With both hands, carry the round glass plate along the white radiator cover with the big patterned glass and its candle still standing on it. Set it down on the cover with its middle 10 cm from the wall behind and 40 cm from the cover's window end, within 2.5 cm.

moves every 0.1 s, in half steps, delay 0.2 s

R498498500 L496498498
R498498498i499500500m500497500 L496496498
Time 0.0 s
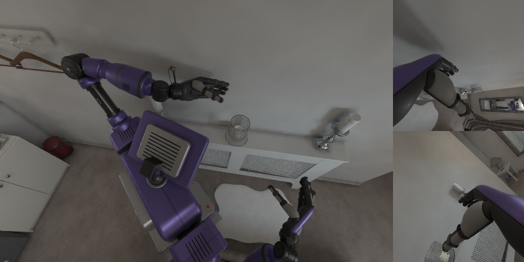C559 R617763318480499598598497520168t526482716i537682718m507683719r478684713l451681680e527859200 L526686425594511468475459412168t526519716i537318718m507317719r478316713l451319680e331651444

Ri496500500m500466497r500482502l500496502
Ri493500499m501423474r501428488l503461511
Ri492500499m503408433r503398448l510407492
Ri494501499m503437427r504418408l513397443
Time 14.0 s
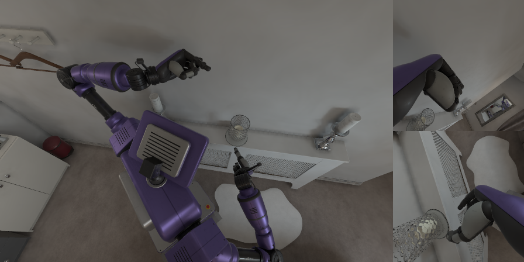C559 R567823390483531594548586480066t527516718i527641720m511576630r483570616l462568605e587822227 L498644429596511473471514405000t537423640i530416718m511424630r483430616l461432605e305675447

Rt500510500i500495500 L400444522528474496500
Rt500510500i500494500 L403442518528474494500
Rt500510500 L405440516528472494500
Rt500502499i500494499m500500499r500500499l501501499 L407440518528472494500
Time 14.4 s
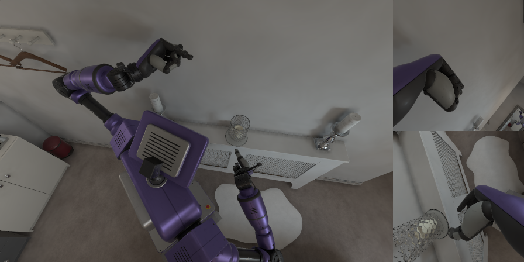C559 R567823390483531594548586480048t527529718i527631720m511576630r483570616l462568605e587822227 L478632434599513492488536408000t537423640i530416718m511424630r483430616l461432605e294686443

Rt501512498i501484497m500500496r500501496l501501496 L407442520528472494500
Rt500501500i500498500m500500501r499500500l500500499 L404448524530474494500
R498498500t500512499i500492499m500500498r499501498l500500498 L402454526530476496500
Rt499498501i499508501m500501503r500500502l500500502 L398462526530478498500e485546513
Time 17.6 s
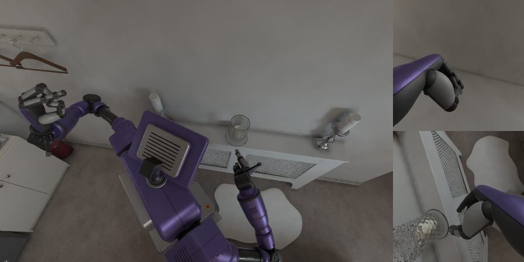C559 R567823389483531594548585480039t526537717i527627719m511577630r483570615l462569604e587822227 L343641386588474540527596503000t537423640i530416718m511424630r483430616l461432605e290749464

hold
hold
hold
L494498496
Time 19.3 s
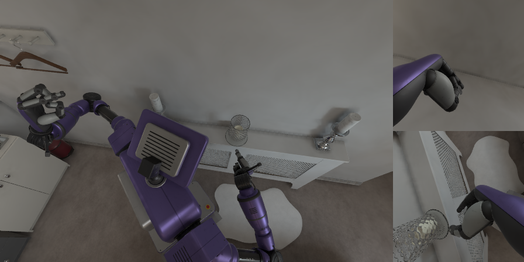C559 R567823390483531594548586480039t526537717i527627719m511577630r483570615l462569604e585819224 L343641386588474539527596503000t537423640i530416718m511424630r483430616l461432605e292745466

Re487472489 Le528448532
Re485472489 Le526448530
R498500498e485470489 Le526446530
Re487468491 L496500498e526444528
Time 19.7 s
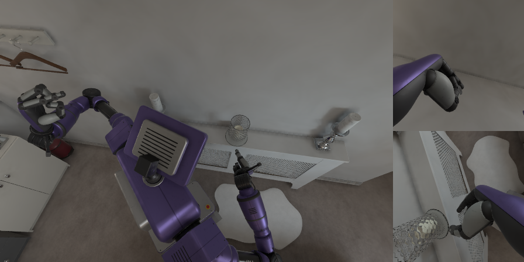C559 R567823390483531594548585481039t526537717i527627719m511577630r483570615l462569604e582813220 L344641386588473539528596504000t537423640i530416718m511424630r483430616l461432605e295737470

Re486468493 Le526444528
Re486468493 Le526444528
Re488468495 L496498498e526442526
R496498498e490468497 Le525444524
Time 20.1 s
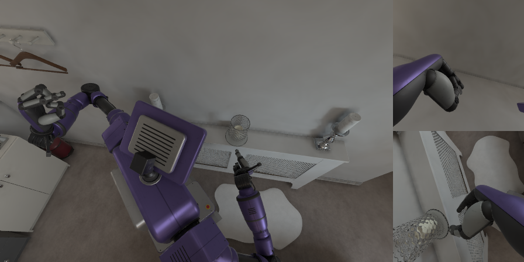C559 R567823390483531594548586481039t526537717i527627719m511577630r483570615l462569604e578806217 L344641386588473539528596504000t537423640i530416718m511424630r483430616l461432605e298728473

Re490468499 Le525444524
Re490472501 Le523448523
Re494476504 Le523454521
Re496482506 L496496498e521460519
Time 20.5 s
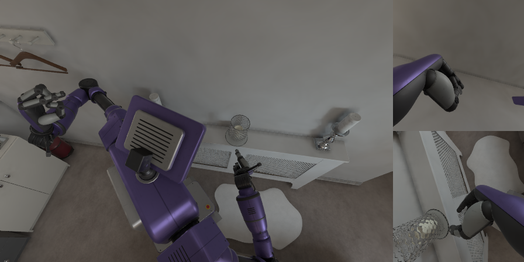C559 R567823390483531594548586481039t526537717i527627719m511577630r483570615l462569604e575800214 L343641386588473539528596504000t537423640i530416718m511424630r483430616l461432605e299719474

R498496498e498486506 Le521464519
Re499488508
hold
hold
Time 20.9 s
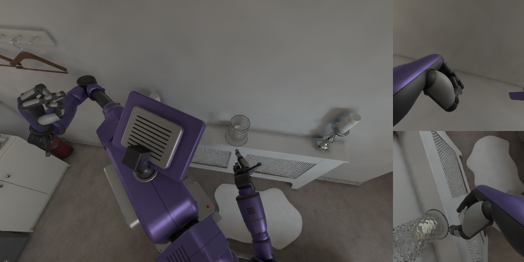C559 R567823390483531594548586481039t526537717i527627719m511577630r483570615l462569604e574797213 L343641386588474540527596503000t537423640i530416718m511424630r483430616l461432605e299715474

hold
hold
hold
hold
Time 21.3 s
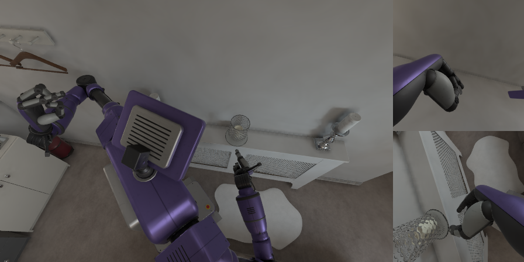C559 R567823390483531594548585480039t526537717i527627719m511577630r483570615l462569604e574796213 L343641386588475540526596503000t537423640i530416718m511424630r483430616l461432605e299715474

hold
hold
hold
Le523486521
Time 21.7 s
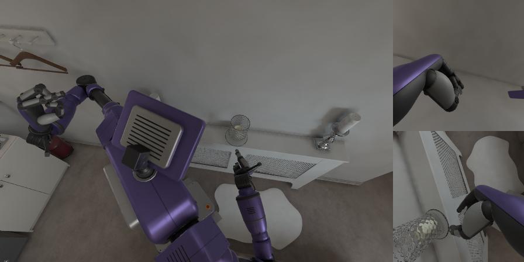C559 R567823390483531594548585480039t526537717i527627719m511577630r483570615l462569604e574796213 L343641386588475540526596503000t537423640i530416718m511424630r483430616l461432605e299715474

hold
hold
Re501498510 Le525488524
hold
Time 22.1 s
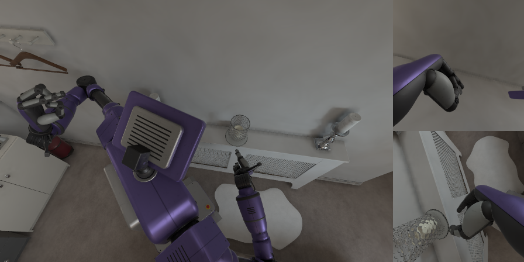C559 R567823390483531594548586480039t526537717i527627719m511577630r483570615l462569604e574797213 L343641386588475540526597503000t537423640i530416718m511424630r483430616l461432605e298716474

hold
Re501500510 Le523488521
Re503492508
Le525486522
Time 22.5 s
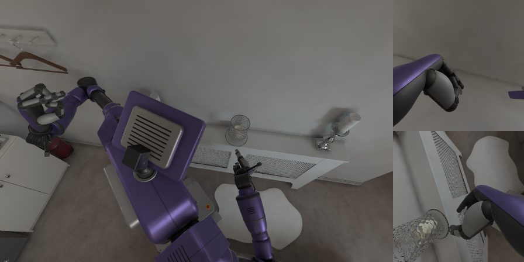C559 R567823390483531594548585480039t526537717i527627719m511577630r483570615l462569604e574797213 L343641386588475540526597503000t537423640i530416718m511424630r483430616l461432605e298720473

hold
Le523484523
hold
L496500494e521474523
